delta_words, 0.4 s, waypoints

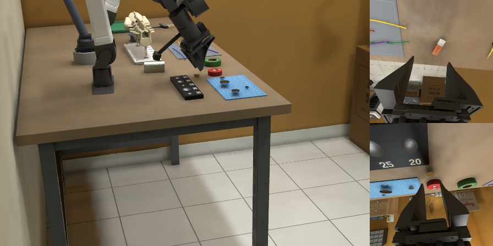R 24 509 1794, 50 84 22, -40 -1 92, 36. L -24 432 2383, 2 100 1, -15 -1 99, 75. Camera 548, -1 37 93, 100 3 0

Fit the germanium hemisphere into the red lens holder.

R left 2 up 14 near 4 tipnear 15 ccw 20 tipleft 21 L right 0
